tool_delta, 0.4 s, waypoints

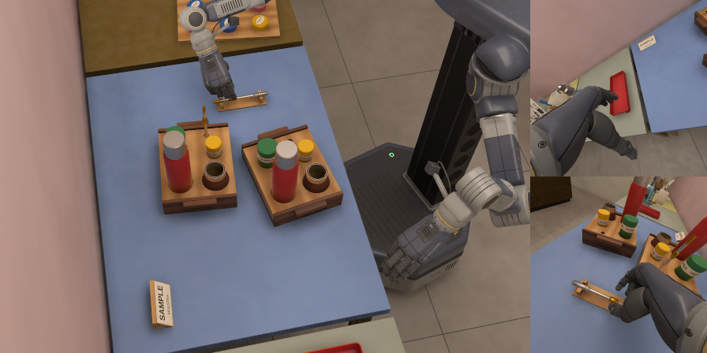R -72 1598 1341, 32 94 7, 21 0 -98, 15, tips 15 26 124, 16 68 125, 6 44 75, -10 40 66, -21 39 59. L 329 1395 710, 0 100 0, 87 0 49, 96, tips 15 12 123, 21 -106 124, 4 -106 125, -13 -107 122, -28 -104 102. Base. Camera 1657, 1 84 55, 100 -1 0

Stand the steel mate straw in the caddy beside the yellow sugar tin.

R500502500500500500501t500500500i500500500m500500500r500500500l500500500 L500500500 B500500500
